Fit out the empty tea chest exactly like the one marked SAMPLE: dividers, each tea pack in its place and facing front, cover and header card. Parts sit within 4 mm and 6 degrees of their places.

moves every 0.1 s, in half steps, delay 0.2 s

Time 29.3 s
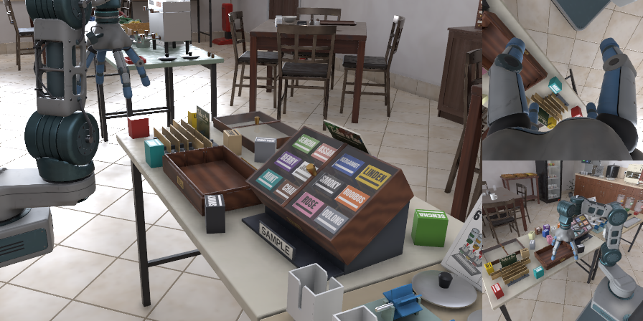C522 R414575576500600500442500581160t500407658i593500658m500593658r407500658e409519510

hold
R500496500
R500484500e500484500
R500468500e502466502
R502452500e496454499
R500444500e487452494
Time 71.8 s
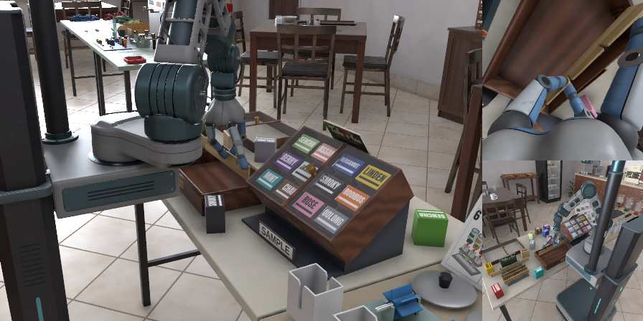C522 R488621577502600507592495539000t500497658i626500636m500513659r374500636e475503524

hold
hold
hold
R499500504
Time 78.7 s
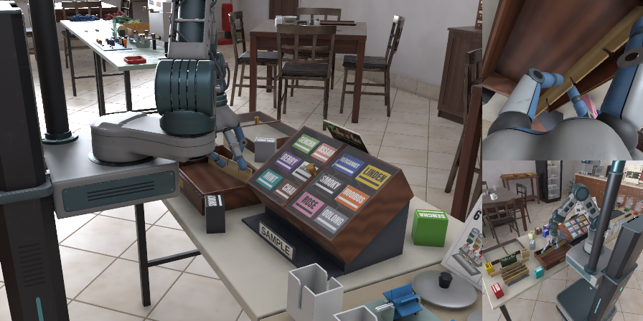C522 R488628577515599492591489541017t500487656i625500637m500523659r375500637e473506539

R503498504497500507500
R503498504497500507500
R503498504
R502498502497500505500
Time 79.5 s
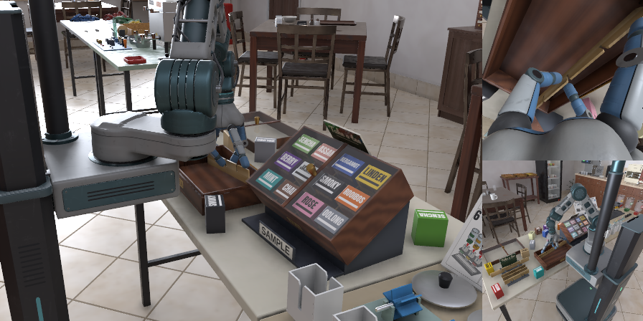C522 R489627578506599488591499541012t500485657i624500638m500516658r376500638e477507540

hold
R494502511
R490502524498498500500
R488504533498498498500
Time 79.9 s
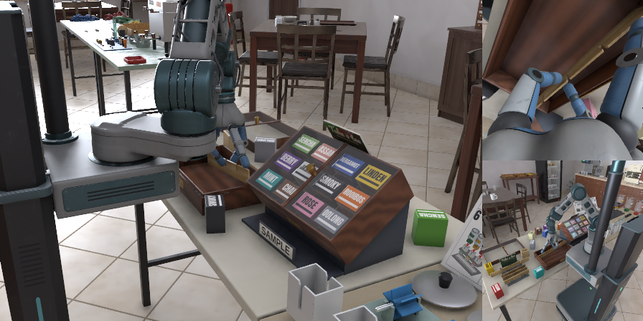C522 R489627578505599488591500541012t500485657i624500638m500516658r376500638e477507540

R487504537
R483506540
R480508544
R479508549
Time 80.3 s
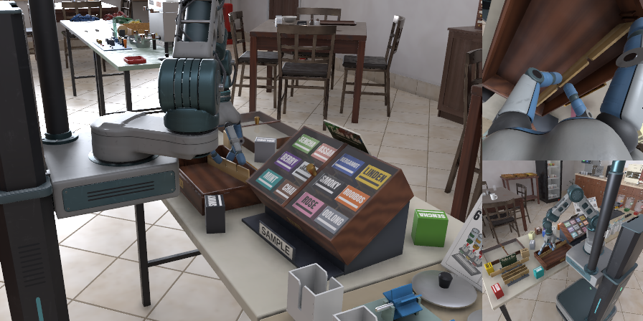C522 R486628586506599487591500542012t500485657i624500638m500516658r376500638e476509545

R478508547
R480510546
R480510546498500498500
R481508542
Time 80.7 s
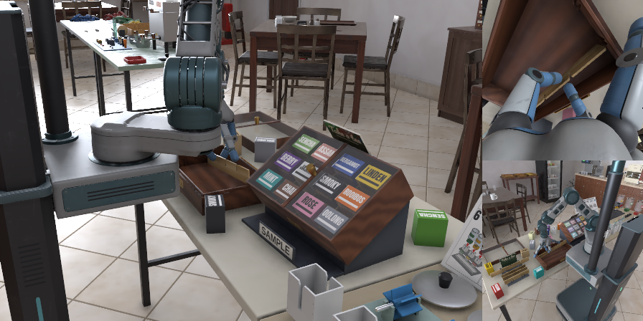C522 R481630595506599487591500542012t500485657i624500638m500516658r376500638e475513553

R484508535
R491504520500498500500
hold
R500500500
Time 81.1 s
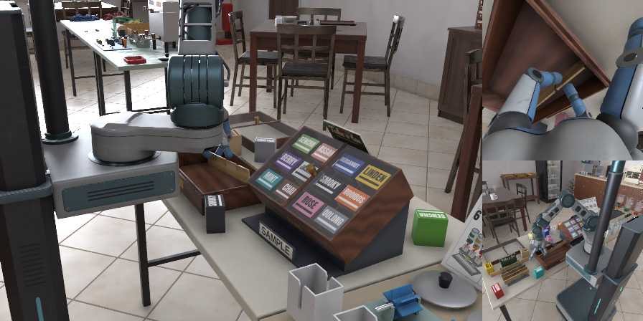C522 R477632603507599485591500542012t500485657i624500638m500516658r376500638e473517561

hold
Rt500504501m500494500
hold
Rt500505500m500494499
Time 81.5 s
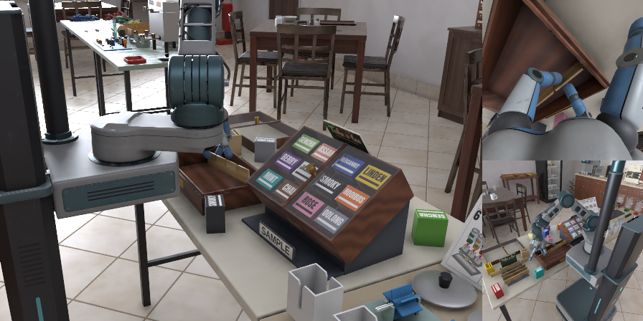C522 R477632604507599485591500543012t500485657i624500638m500516658r376500638e473517562

Rt500506500m500494500
Rt500505497i499500501m500492496r501500501
Rt500515491i496500504m500477485r505500504
Rt500523483i494500506m500464471r507500506
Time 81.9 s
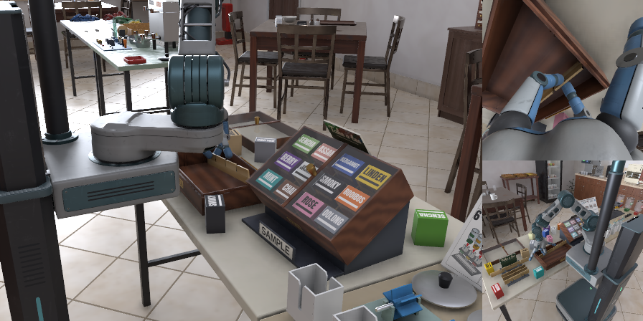C522 R477632604507599485590500543001t500491658i624500638m500510659r376500638e473517562

Rt500526481i493500506m500462467r507500506
Ri493500505m500462468r507500505
Ri493500505r507500505
Ri493500505r507500505
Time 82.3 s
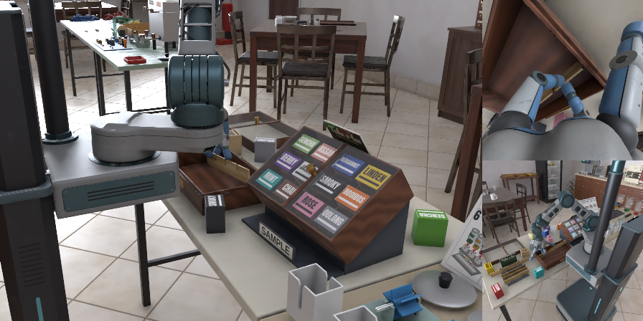C522 R477632604507599485590500543000t500492656i619500643m500508657r382500643e473517562

Ri493500505r507500505
Ri493500505r507500505
Rt500524484i508500493r493500494
Rr486500488
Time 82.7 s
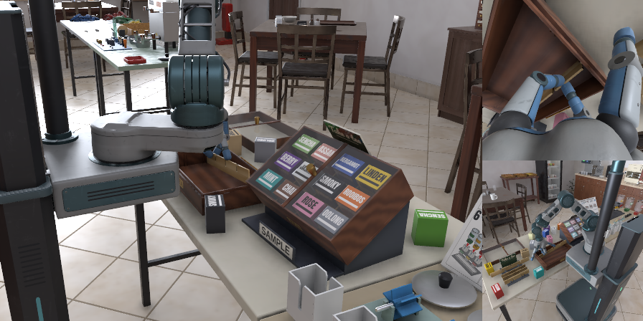C522 R477632604507599485590500543000t500492656i609500650m500508657r386500646e473517562

Ri511500492r486500488
Ri512500490r489500490
Rr498500497
Ri505500495r501500501
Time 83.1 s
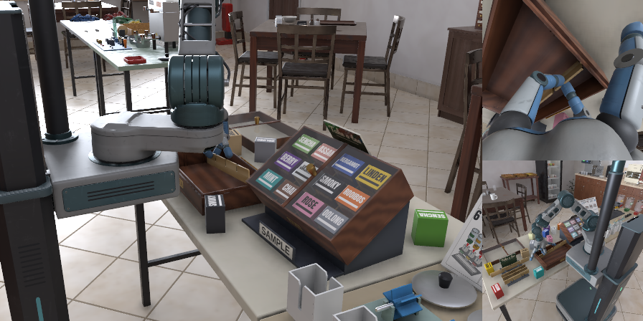C522 R477632604507599485590500543000t500492657i619500642m500508657r373500636e473517562

Ri503500497r503500503
hold
hold
hold
R502486498504500501500e501498482
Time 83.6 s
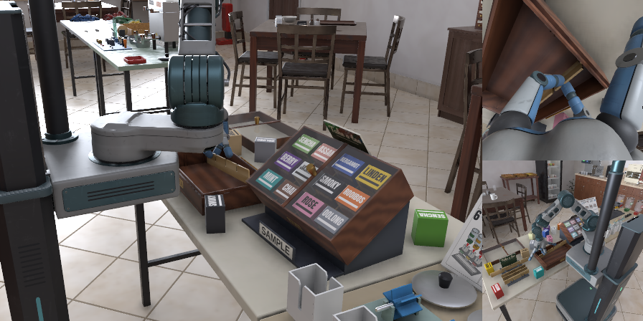C522 R477632604507599485590500543000t500492657i627500635m500508657r374500636e473517562

R502472498509500504500
R503464495511500506500
R503464495511500506500
R502464498509500506500
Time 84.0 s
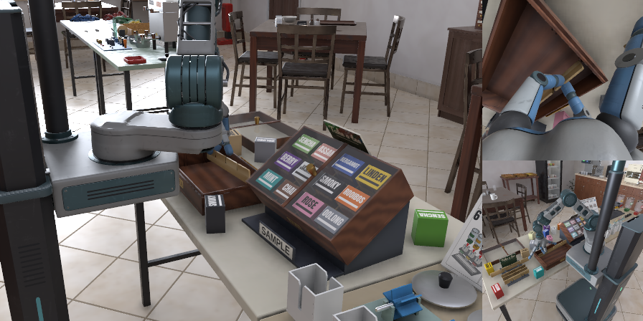C522 R477628604505599490590500543000t500492657i627500635m500508657r374500636e473515558

R498468498509500504500
R492480501505498503500
R488490502
R490496502500498500500
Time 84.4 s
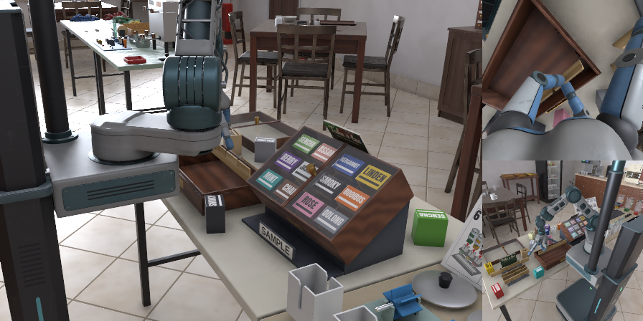C522 R477621604502600496590500543000t500492657i627500635m500508657r374500636e475510550

hold
hold
hold
R502502502
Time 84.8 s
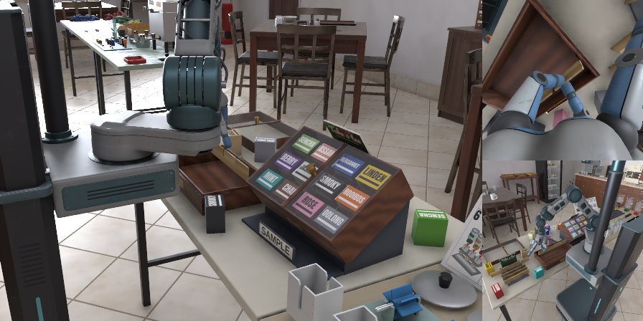C522 R475620604501600497590500544000t500492657i627500635m500508657r374500636e474509550

R502504500500500498500
R502508500501500496500
R500510500
R500510498
R500510500
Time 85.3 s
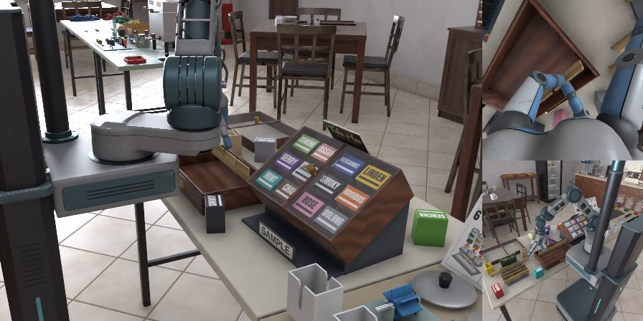C522 R476621604502600498590499544000t500492657i627500635m500508657r374500636e474510550

R500510500
R500510500
R500510500
R500510500
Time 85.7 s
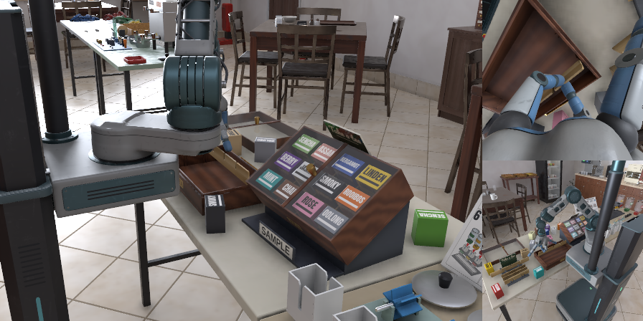C522 R476623604503600498590498544000t500492657i627500635m500508657r374500636e474511551

R502510498
R502510498
R502512498
R502512498
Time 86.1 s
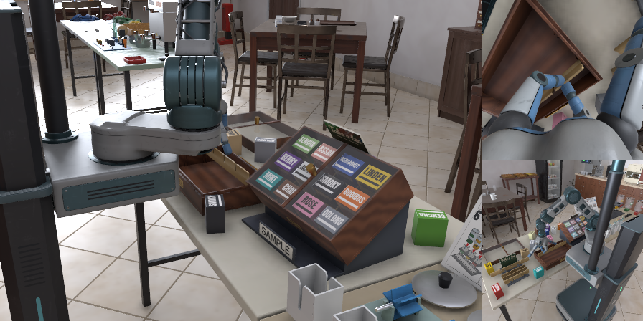C522 R476626604503600498590498544000t500492657i627500635m500508657r374500636e474512552

R502508498
R502504498
hold
hold
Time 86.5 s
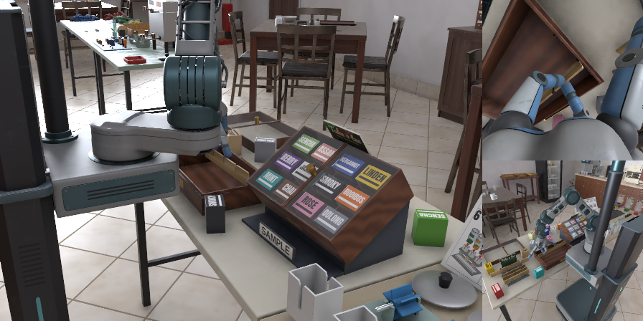C522 R476628604503600498590498544000t500492657i627500635m500508657r374500636e474513553

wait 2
R502500498502500502500
hold
R502500498502500502500
R502502498502500502500
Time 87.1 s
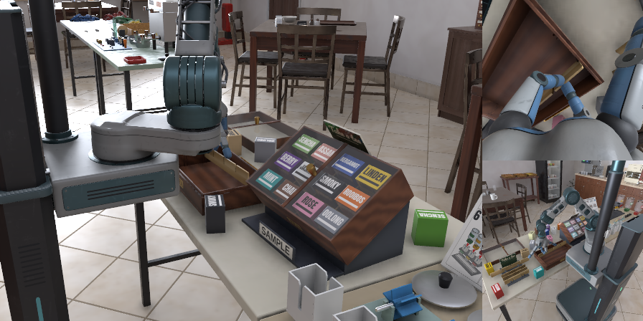C522 R476628604502600499590499544000t500492657i627500635m500508657r374500636e474513553

R502502498504500501500
hold
R502502498502500502500
R502502498502500502500r501500501
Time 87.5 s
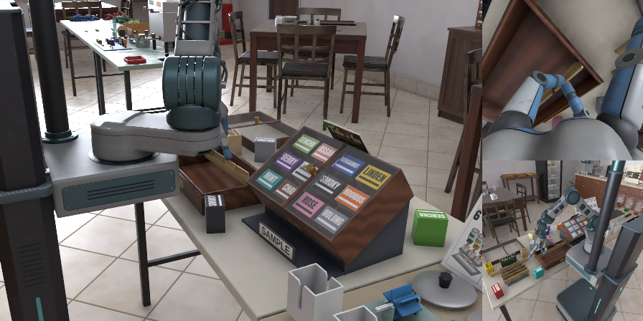C522 R476628604501600501590498544000t500492657i627500635m500508657r374500636e474512552

hold
R502500498
hold
Rr502500502
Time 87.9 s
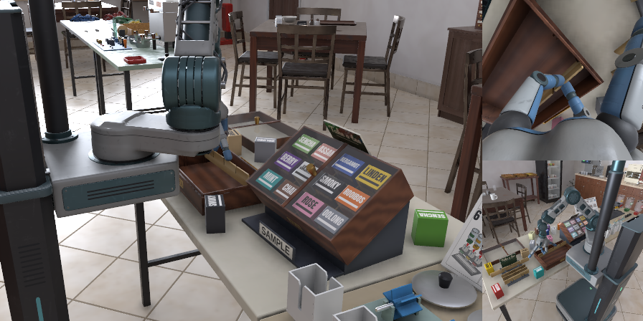C522 R476628604501600502590499544000t500492657i627500635m500508657r374500636e474512552

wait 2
R502500498502500502500
hold
R502502500504500501500
R500504500
R500504500504500501500r499500499
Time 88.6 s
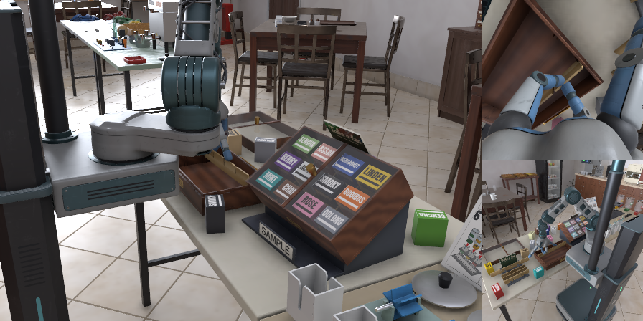C522 R476628604500600502590499544000t500492657i627500635m500508657r374500636e475512551

R500506500504500501500
R500508500
R500510502502500502500
R500510502
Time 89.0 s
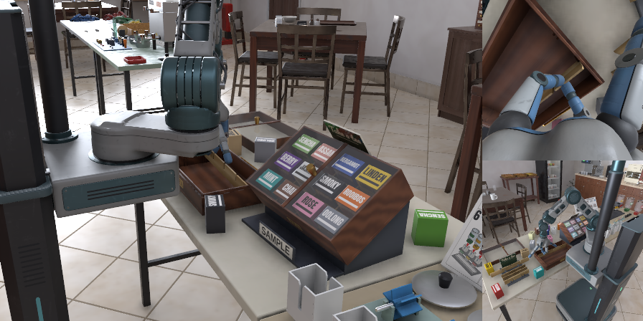C522 R476629604499600505590498544000t500492657i627500635m500508657r375500637e475512550

R500510502
R500510500
R500512500
R500512500
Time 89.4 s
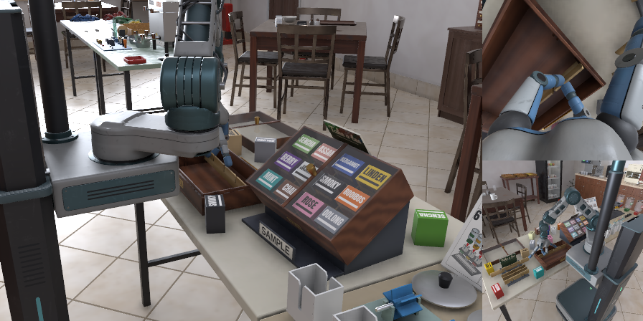C522 R476631604499600506590499544000t500492657i627500635m500508657r374500636e475513551

R500510500
R500508500502500500500
hold
hold
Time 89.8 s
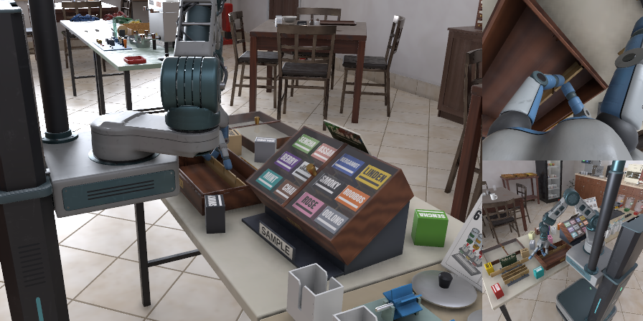C522 R476634604499600506590499544000t500492657i627500635m500508657r374500636e475515552

Rt500507495m500481487
Rt500490499m500507500r501500501
hold
Rt500490498m500507500r502500502
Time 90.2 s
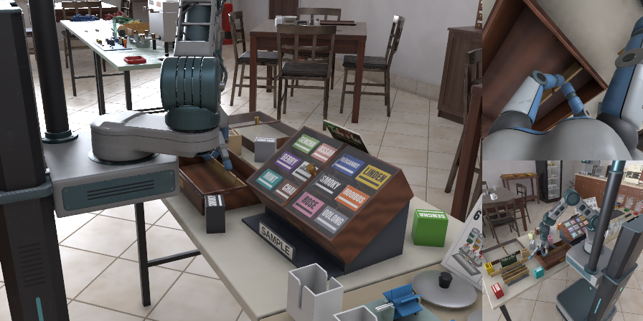C522 R476634604499600506590498544000t500492657i627500635m500508657r374500636e475515552

Rt500495501m500507501
Rt500500502m500502500r503500503
Rt500503502r504500503
Rm500498500
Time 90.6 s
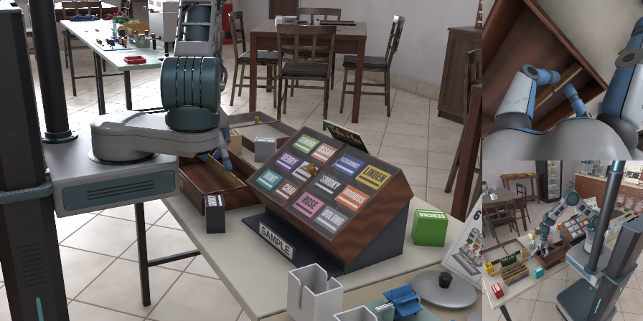C522 R476634604499600506590498544016t500481655i627500635m500515657r374500636e475515553

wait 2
Rr503500503
Rr505500505
R500498502
R499482506
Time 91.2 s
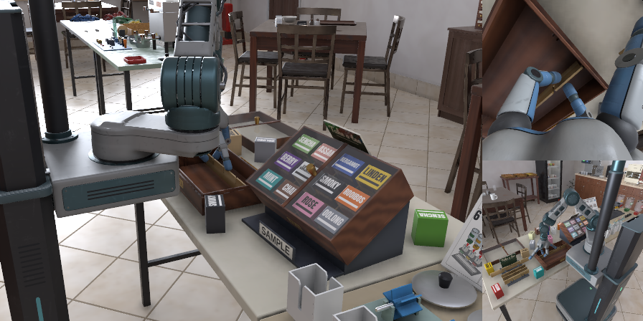C522 R476634604499600506590498544012t500483657i627500635m500515657r375500637e475515553

R497464515r504500504
R488452545r498500499
R478450577498500500500t500501501m500501501r495500496
R470458603r495500495e491522559
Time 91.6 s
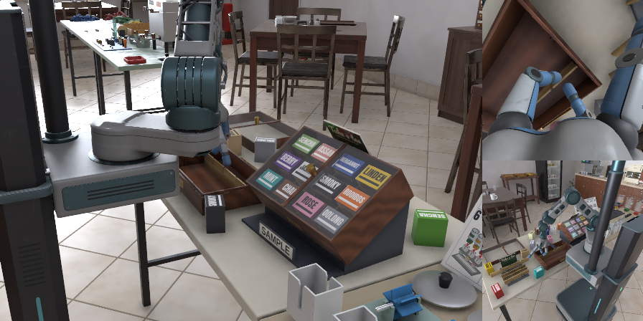C522 R475630605499600506590498544012t500483657i627500635m500514657r379500641e475513551

R466466612r495500495
R466470614498500500500
R467470616498500498500
R467472616498500498500r499500498
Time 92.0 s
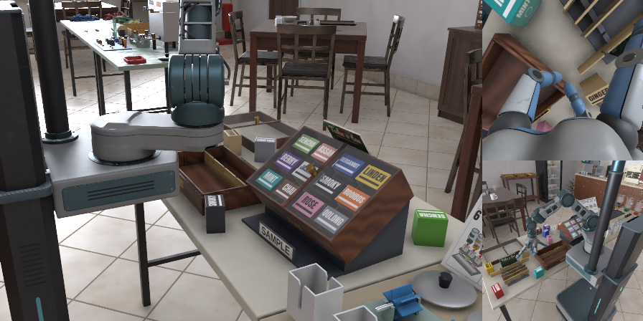C522 R469621625499600505590499544012t500484658i627500635m500516658r374500636e473516562

R464470614
R466470614500500500500i500500499
R467470616498500498500e469548593
R467470616i499500501
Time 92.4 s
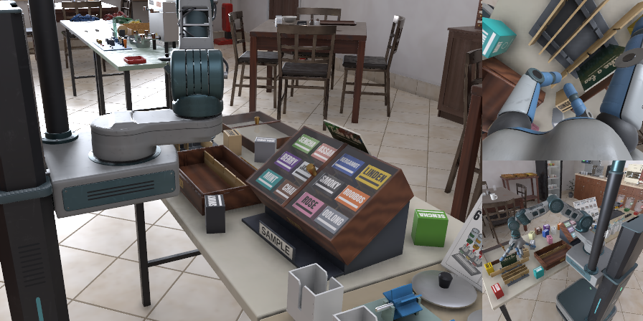C522 R460613653499600502590500544012t500484658i627500635m500516658r372500634e469523581

R466472612
R468482602500500500500
R474494588e453564586
R479516573e454568572
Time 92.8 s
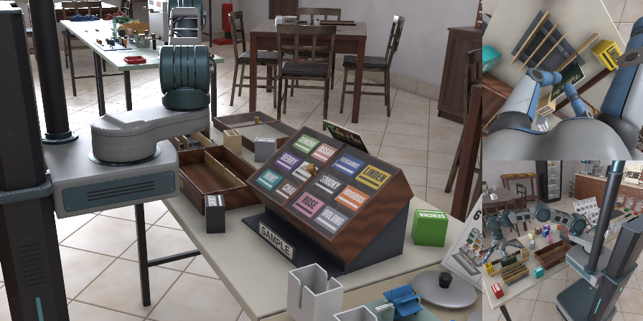C522 R452607677499600501590501544012t500484658i626500636m500516658r372500634e461533602

R486556545502500498500e463560543
R494582521
R501576506
R502552502
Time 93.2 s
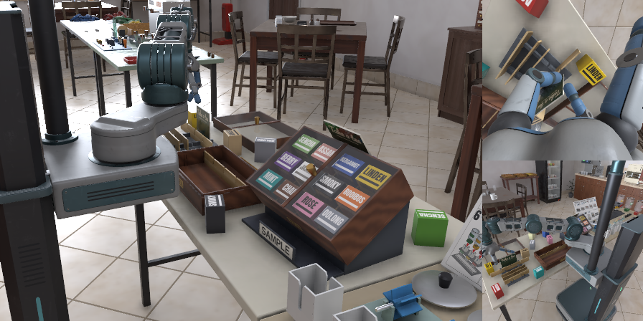C522 R448614689499600499590501544012t500484658i626500636m500516658r372500634e451546617

R500524500
hold
hold
hold
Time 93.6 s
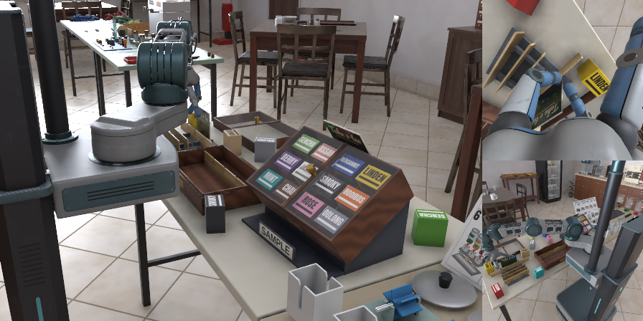C522 R448624690500600500590500544012t500484658i626500636m500516658r372500634e450551618

hold
R502512500500502500500
R504528499498502500500
R504538499
R500540500
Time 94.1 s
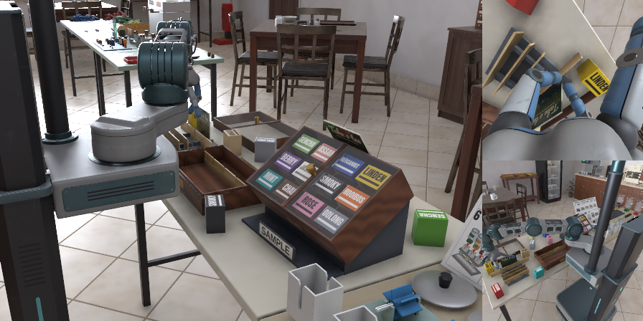C522 R448624690500600501590500544012t500484658i626500636m500516658r372500634e450552618

R500536498
R502528500
R502516500
R500504500
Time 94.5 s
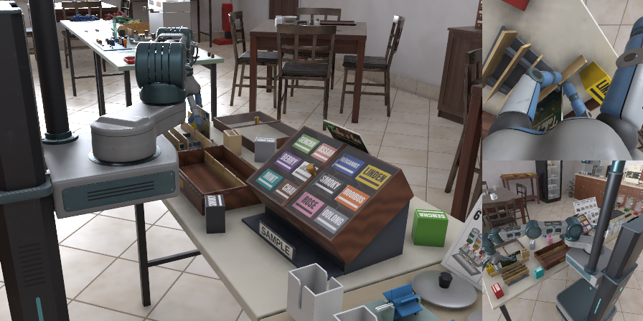C522 R449632690500600499590500543012t500484658i626500636m500516658r372500634e450556619

hold
hold
Rt500506500i498500502m500494500r504500504
R500500500
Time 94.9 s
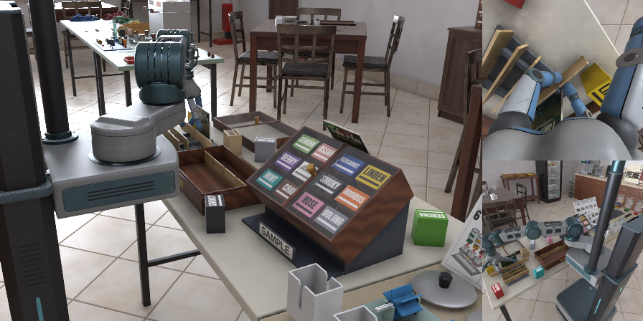C522 R449635690500600500590500543012t500484658i626500636m500516658r372500634e450557619

Rt500506499m500494499
Rt500506499m500494499
Rt500506496i498500502m500491495r502500502
Rt500516490i494500505m500476484r505500504
